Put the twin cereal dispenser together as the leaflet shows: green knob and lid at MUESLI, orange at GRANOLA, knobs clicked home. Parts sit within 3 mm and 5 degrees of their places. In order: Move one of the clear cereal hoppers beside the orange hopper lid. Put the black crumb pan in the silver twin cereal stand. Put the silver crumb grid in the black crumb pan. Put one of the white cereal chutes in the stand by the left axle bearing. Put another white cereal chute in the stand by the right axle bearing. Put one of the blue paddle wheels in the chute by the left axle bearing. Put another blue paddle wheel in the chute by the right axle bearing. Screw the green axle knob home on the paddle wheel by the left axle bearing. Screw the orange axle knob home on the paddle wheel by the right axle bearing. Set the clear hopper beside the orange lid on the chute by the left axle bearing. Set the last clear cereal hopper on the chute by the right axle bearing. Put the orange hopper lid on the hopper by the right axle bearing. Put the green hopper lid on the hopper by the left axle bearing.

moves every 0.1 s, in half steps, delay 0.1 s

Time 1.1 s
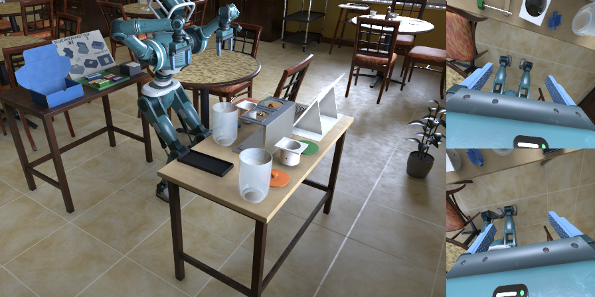C531 R447655719500600500445500416110e373611725 L505654780499600500446500416110e515612853

hold
L504506515500490500500
L511514540500474500500
L518524568500454500500
L523530587500436500500
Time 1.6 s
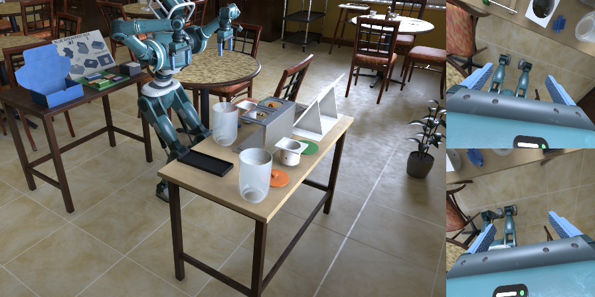C531 R447655719500600500445500416110e373611725 L507657788500600500462500408110e518612861

L525534593500422500500e513496600
L522532589500418500500e503494597
L520530586500418500500e498500591
L520530583500418500500e497506587
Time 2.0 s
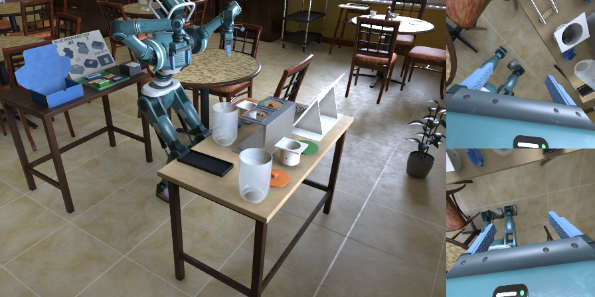C531 R447655719500600500445500416110e373611725 L512664807500600500519500402110e519612881

L522528582501416502500e493508585
L521528581501416502500e491510581
L522528582500418500500e488518581
L525528583500418500500e485524584
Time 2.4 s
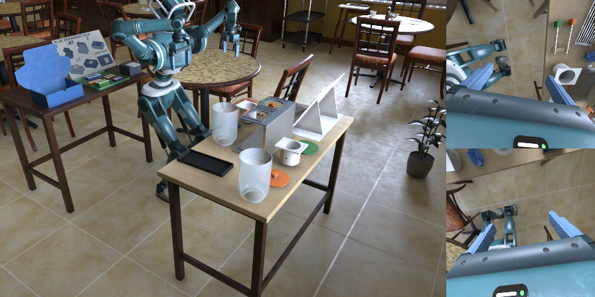C531 R447655719500600500445500416110e373611725 L516670824500600500572500430110e517615899

L528526587500418500500e493546585
L531526590501420502500e497566587
L529524584501432502500e497574577
L526520571502446499500e493564562
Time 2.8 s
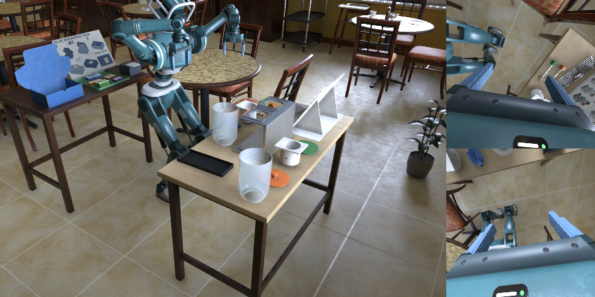C531 R447655719500600500445500416110e373611725 L522676842499600499598501480110e516627917

L517512548502466499500
L509504521
L504500505
L502500499502500499500
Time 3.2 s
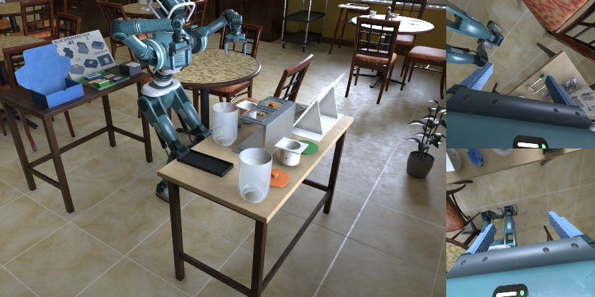C531 R447655719500600500445500416110e373610725 L524677849499600499600501495110e515633922

hold
hold
B503499499
B512495495
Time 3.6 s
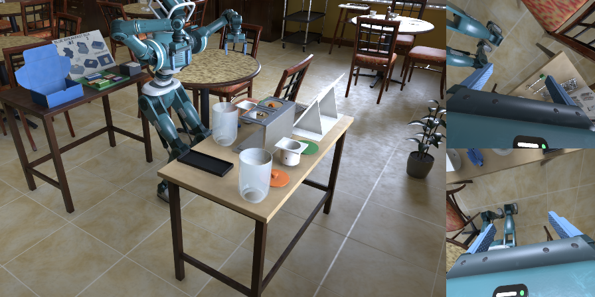C531 R447654719500600500445500416110e373610724 L524677848500600500600500495110e515633922

B524490489
B537484484
B546480480
B553477477
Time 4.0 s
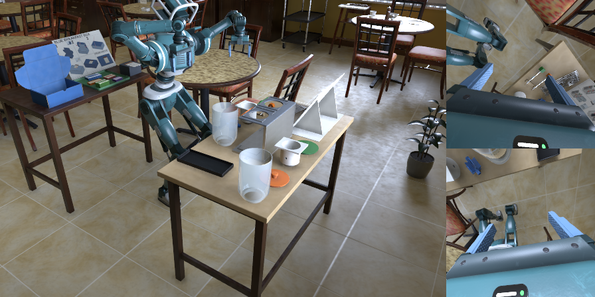C531 R451655705500600500442500419110e377610714 L533677831500600500600500491110e527633905

B558475474
B560474473
B559474473
B555475475
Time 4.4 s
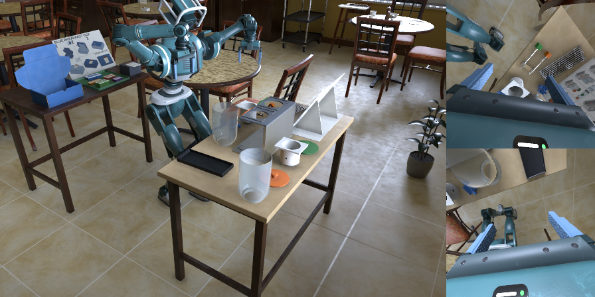C531 R455655679500600500436500424110e382610694 L547678799500600500599500483110e547632873

B549478478
B541482482
B531487487
B519492492
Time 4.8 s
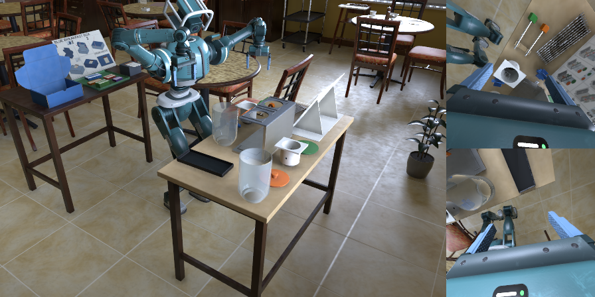C531 R457655660500600500431500427110e385610680 L556678775500600500597501478110e559632849

hold
hold
hold
hold
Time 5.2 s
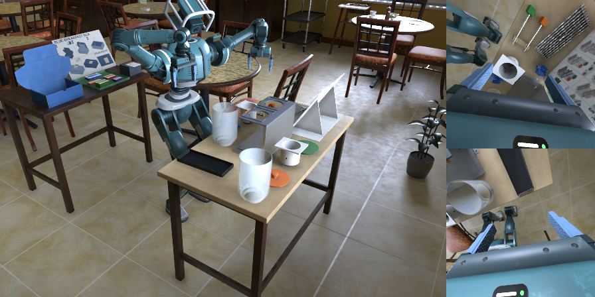C531 R457654660500600500431500428110e385610678 L556677773500600500597500477110e560632847

hold
hold
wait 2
R499500498
R493500495499504498500
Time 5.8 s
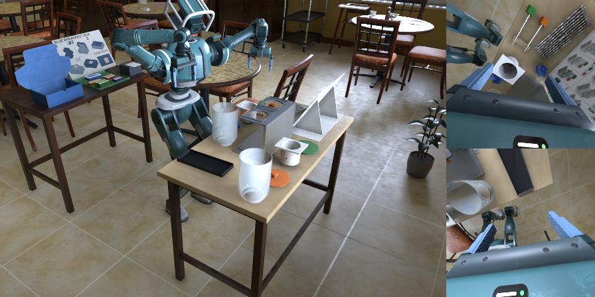C531 R457655659500600500431500428110e385610678 L556677773500600500597500477110e560632847

R485502491500508497500
R479502486501510494500
R472504481502512493500e471518505
R467508478501516492500e465522507
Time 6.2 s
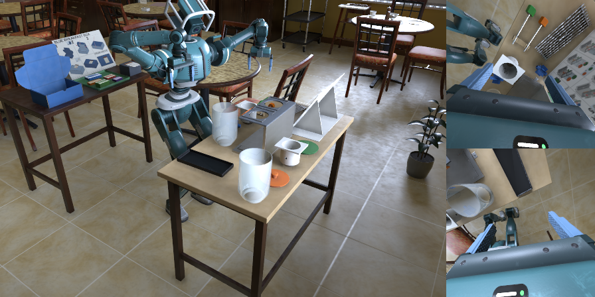C531 R453655656503600500426503433110e381614679 L556677773500600500597500477110e560633847

R464510477501518492500e461528505
R461516477503518490500e458538502
R460522475504520489500e458546502
R463528476506520488500e459554500
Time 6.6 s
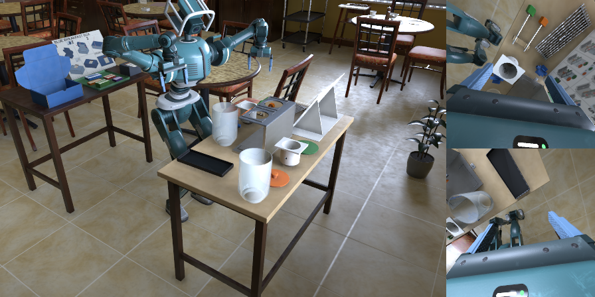C531 R445658651511599501418510443110e372622679 L556678773500600500597500477110e560633847

R468532479507520487500e462560497
R475538481509518485500e467566493
R486546486510516487500e473572488
R497550490511512488500e484576482
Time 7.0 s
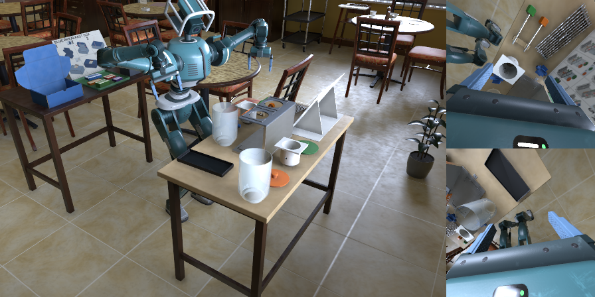C531 R440666647522597505413522456110e364636678 L556677773500600500597500477110e560632847

R511552494513508487500e495576478
R524550499513504487500e503578475
R542546502510502487500e515576468
R561534506507502487500e531572462
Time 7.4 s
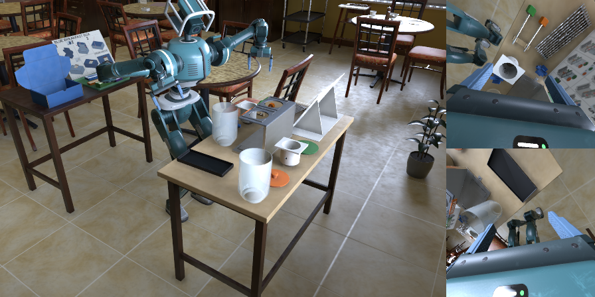C531 R444677646532594513414534462110e365652672 L556677773500600500597500477110e560632847

R576526509507498487500e543566458 Le500502500
R583528518507490489500e558558454
R590532530506482495500e571546451
R590538543507476502500e578534453
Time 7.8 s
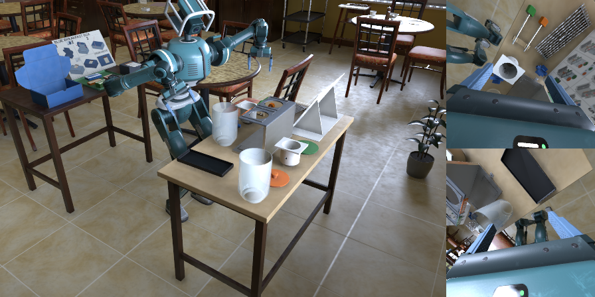C531 R461683650537591520419542459110e377665663 L556677773500600500597500477110e561633847

R586530547502474506500e583516457
R581524551499472508500e584504461
R575518550493474511500e584496467
R568514551490474513500e583486473
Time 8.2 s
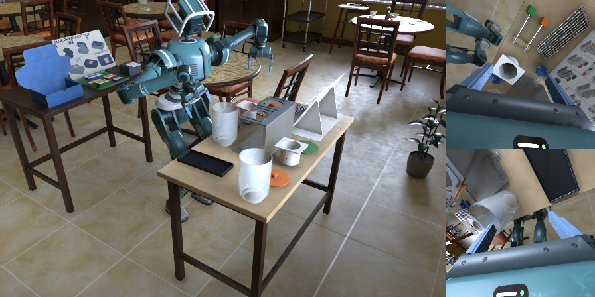C531 R479689661526593526426537444110e395666655 L556677773500600500597500477110e560633847

R559512548487476513500e578476479
R551510541484476512500e574468484
R543506535482478512500e570466488
R535504528480482513500e565462495 Le500502500
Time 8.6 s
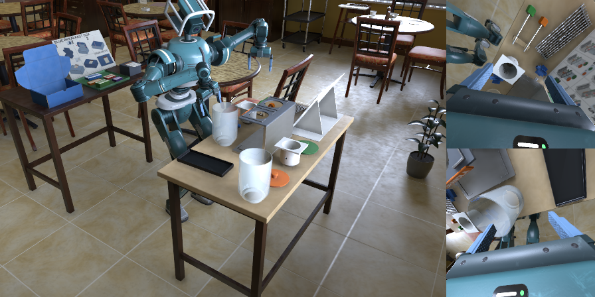C531 R490691670513597519434522428110e412660651 L556678773500600500597500477110e561632847

R527502524482486512500e556460499
R522502518483488511500e547464501
R517500512483490508500e538468503
R513500510485492507500e531472504
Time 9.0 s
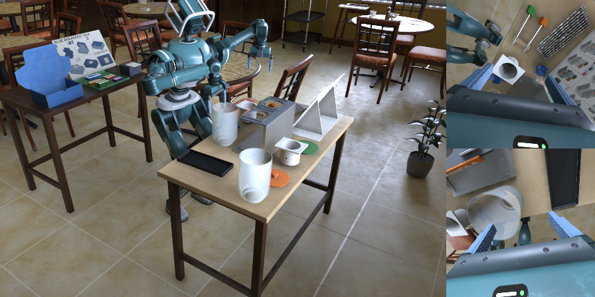C531 R495691674503600506440507420110e422653651 L556677773500600500597500477110e561632847

R508502507488494507500e524476504
R505500503491496505500e515484503
hold
R501500502
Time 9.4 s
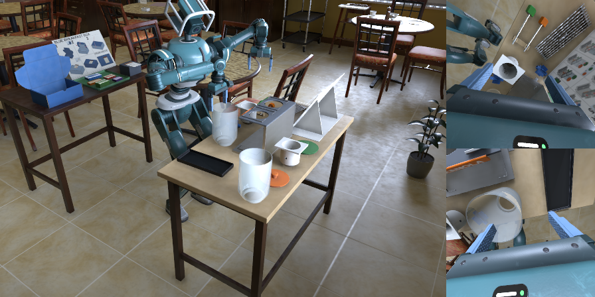C531 R496692675500600499443499418110e426649652 L556677773500600500597500477110e561633847

hold
R500500500500498500500
hold
R500500500500500500460
R500500500500500500460
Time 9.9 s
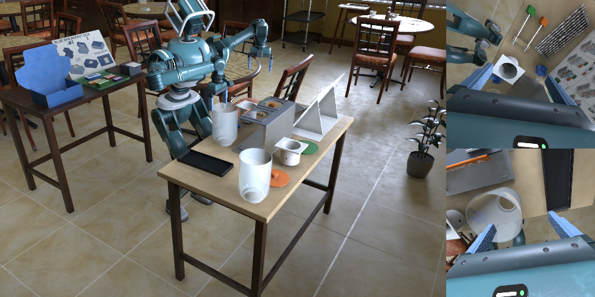C531 R496692675500600499443499418110e426649652 L556677773500600500597500477110e561633847

R500500500500500500460
R500500500500500500460
R500500500500500500460
R500500500500500500460
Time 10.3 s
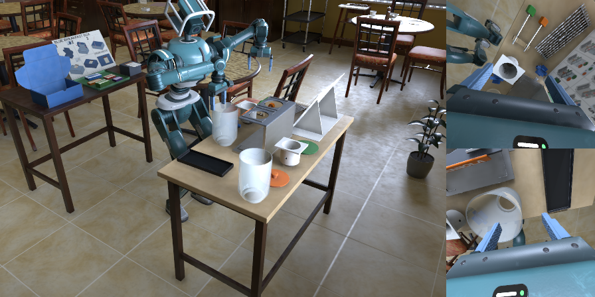C531 R496692675500600499443499418076e426649652 L556677773500600500597500477110e561633847

R500500500500500500463
hold
hold
hold
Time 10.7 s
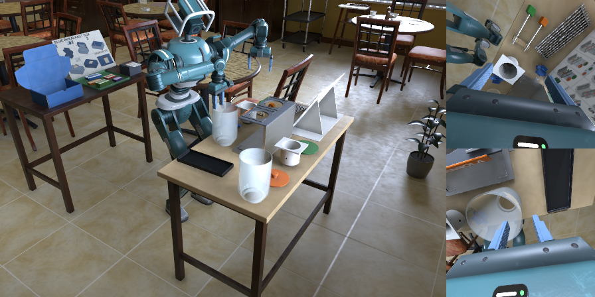C531 R496692675500600499443499418040e426649652 L556677773500600500597500477110e561633847

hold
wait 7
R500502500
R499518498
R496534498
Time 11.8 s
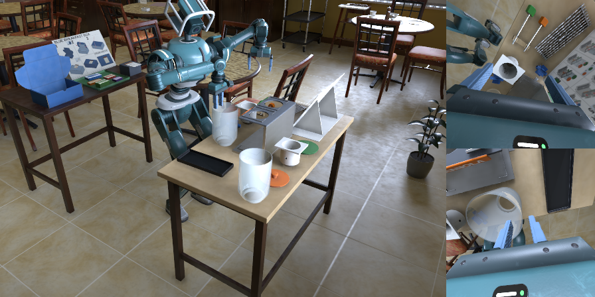C531 R496693675500600499443499418034e426650652 L556677773500600500597500477110e561633847

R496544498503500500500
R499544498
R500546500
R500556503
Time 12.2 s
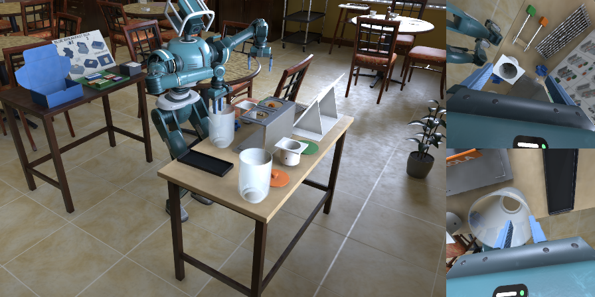C531 R495699674500600498443499418035e425653652 L556677773500600500597500477110e561633847

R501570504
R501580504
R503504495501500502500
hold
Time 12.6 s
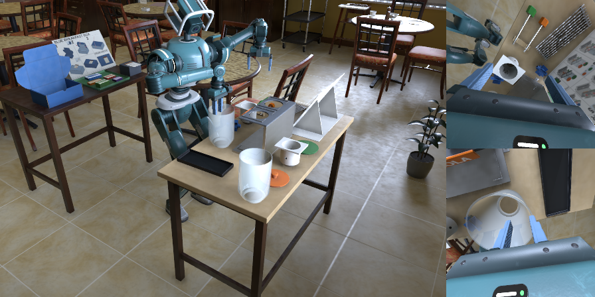C531 R495699673497600493443493418034e427652652 L556678774500600500597500477110e561633847

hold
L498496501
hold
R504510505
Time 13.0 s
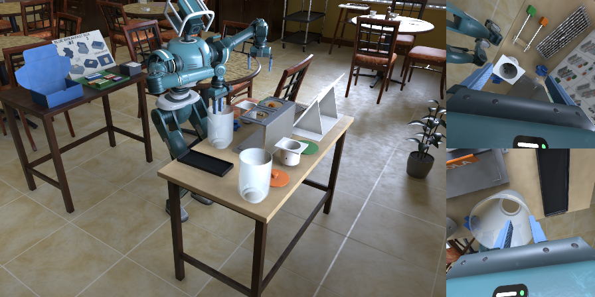C531 R496699672499600494443494418035e426652652 L556677773500600500597500477110e561633847

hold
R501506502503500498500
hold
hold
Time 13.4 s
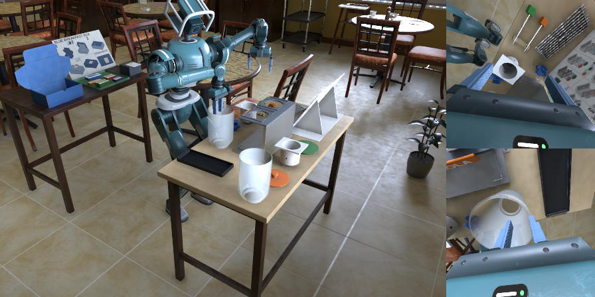C531 R496699672499600495443495418035e426653652 L556677773500600500597500477110e561633847

R501490502
R498468501
R493452498503500498500
R485450491506500498500
R479466483508500497500
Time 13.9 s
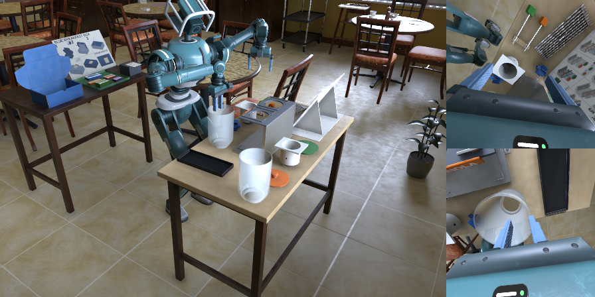C531 R495692672500600497443497418034e424650652 L556677773500600500597500477110e561633847

R478488479506500498500
R482510484504500499500
R490524490503500500500
R496524495
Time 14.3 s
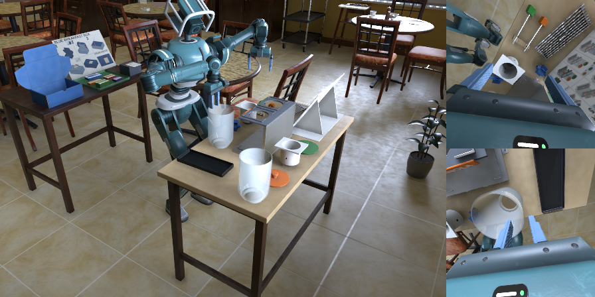C531 R490691668501600501443502418034e418651651 L556677773500600500597500477110e561633847

R498514497
hold
hold
hold
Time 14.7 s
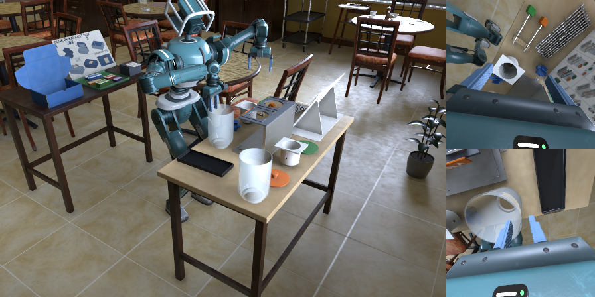C531 R490693668501600501443502418034e418652651 L556677773500600500597500477110e561633847

R500516500
R500534500498500501500
R500544500497500502500
R501542502e500506500
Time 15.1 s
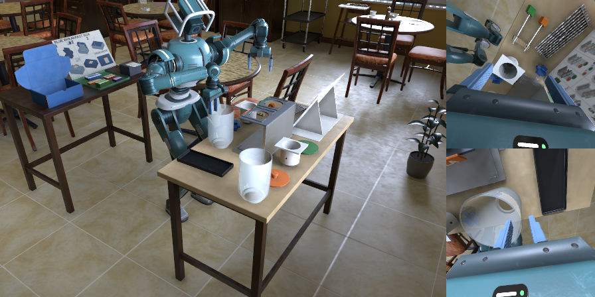C531 R490698668500600500443500418034e418654651 L556677773500600500597500477110e561633847

R500542503e500506500
R500540500500500500500e500512500
R499538498e499520498
R499532498e497518500
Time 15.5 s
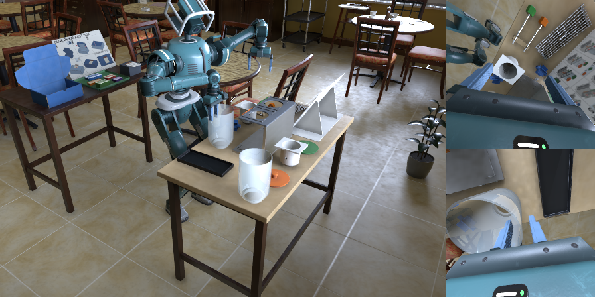C531 R490707668500600500443500418034e418657651 L556678773500600500597500477110e561633847

R500518500e497504500
hold
hold
hold
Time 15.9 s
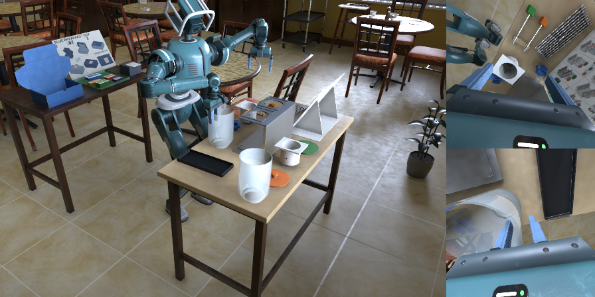C531 R490709668500600500443500418034e418658651 L556677773500600500597500477110e561632847

R500500500500500500466
hold
hold
hold
hold
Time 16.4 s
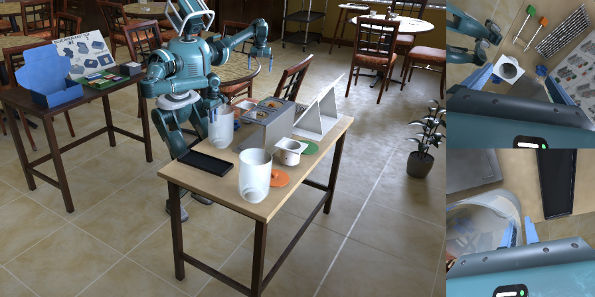C531 R490709668500600500443500418009e418658651 L556677773500600500597500477110e561632847

hold
R498496501
R498478501
R498458497500502500500
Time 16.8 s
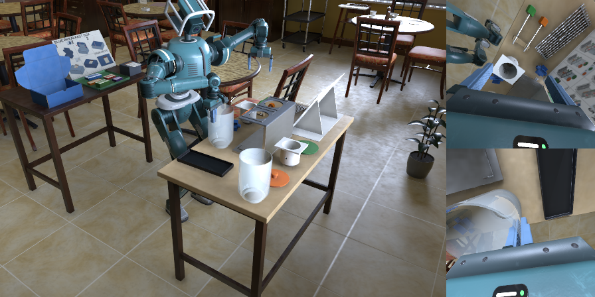C531 R490709668500600499443499418004e418657651 L556678773500600500597500477110e561633847

R491448482502514499500
R479448463502528499500
R465454433500548500500
R462458410500566500500
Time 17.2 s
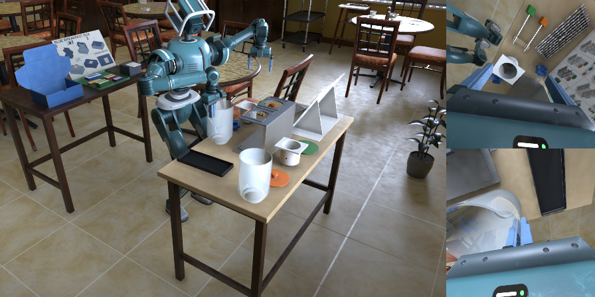C531 R487699663500600500432499427004e413654651 L556677773500600500597500477110e561632847

R476468402500574497500
R498478407500572497500
R532490421500570500500
R562498436500570500500
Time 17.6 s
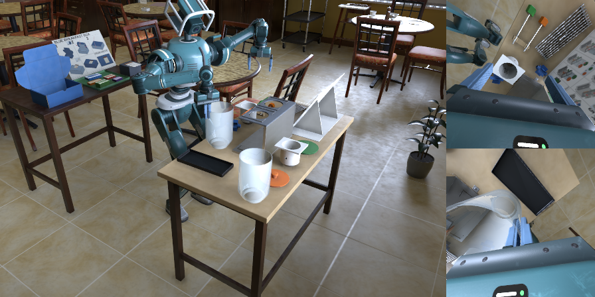C531 R483693643500600500404500471004e413653651 L556677773500600500597500477110e561632847

R591508454499576498500e592490501
R608514465498578497500e606492508
R618522478498576497500e620496517
R613528487499566498500
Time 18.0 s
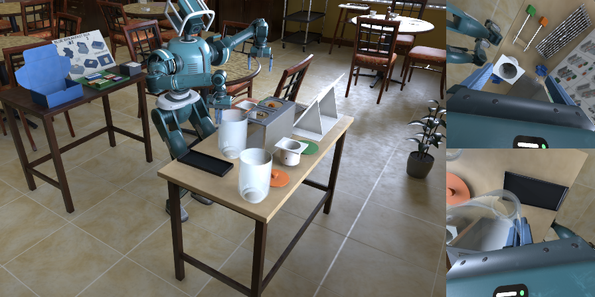C531 R503695633499600500404499527004e435651653 L556677773500600500597500477110e561633847

R585534494499548498500
R554532498498530497500
R529522498498516497500
R516510500
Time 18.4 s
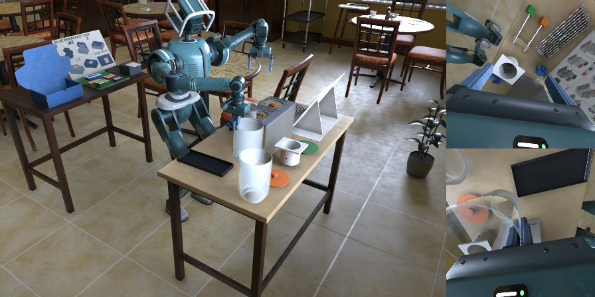C531 R518702632499600500418499557004e449653657 L556677773500600500597500477110e561633847

hold
R502500503499500498500
hold
R500498500
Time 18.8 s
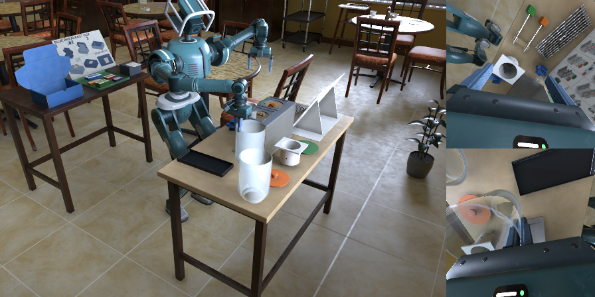C531 R519703632499600500418500557004e449654658 L556677773500600500597500477110e561633847

hold
hold
R500506497
R499516496499500496500
R499524496
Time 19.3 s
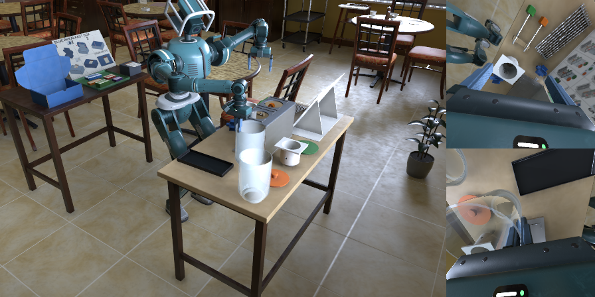C531 R519705631501600500418501557004e449655657 L556678773500600500597500477110e561633847

R499522498
R500518500
R500512500
R499506498
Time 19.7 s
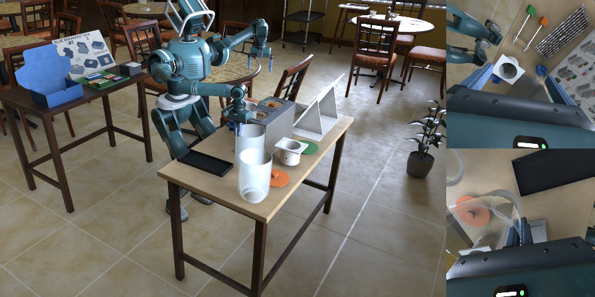C531 R519709631501600500418501557004e448657657 L556678773500600500597500477110e561633847

hold
hold
R500502500500500500526
hold
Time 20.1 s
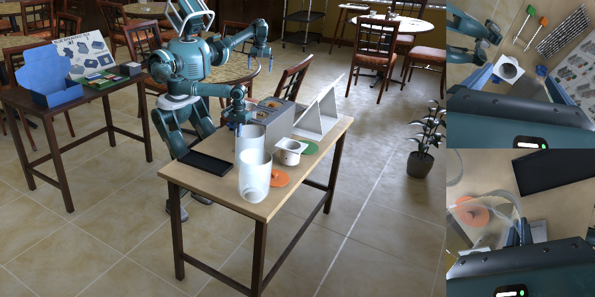C531 R519709631501600500418501557006e448657657 L556677773500600500597500477110e561633847

hold
hold
hold
hold
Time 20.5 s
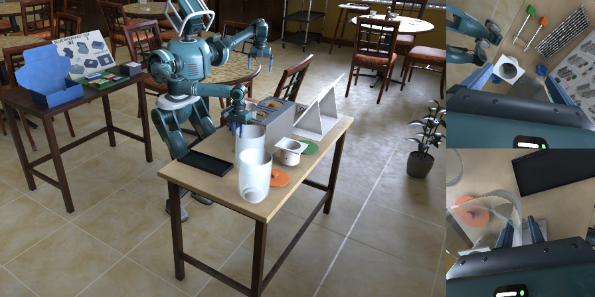C531 R519709631501600500418501557030e448657657 L556678773500600500597500477110e561633847

R500488500
R500466500
R500442500
R500428500
R492432503
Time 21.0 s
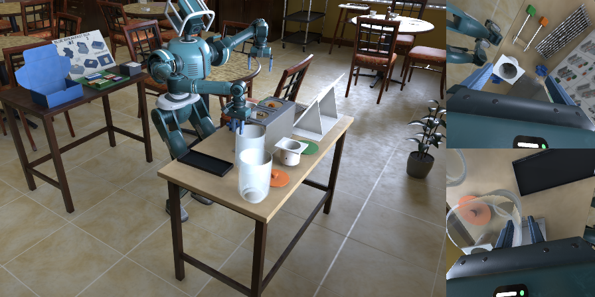C531 R519701631501600500418501557030e448652657 L556677773500600500597500477110e561633847

R480448511
R459474519497500502500
R437502530492500506500
R419528536484500512500
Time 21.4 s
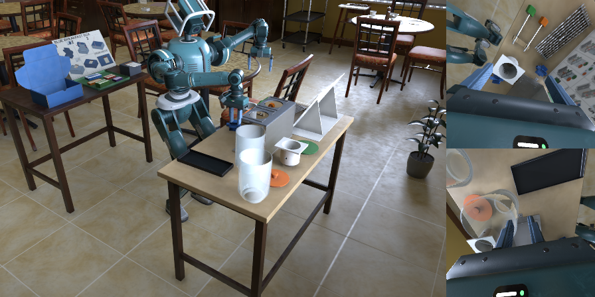C531 R513692634500600498418501557030e439649655 L556678773500600500597500477110e561633847

R409550539478498517500
R405566542474498518500
R405574542471498521500
R407576541469498522500
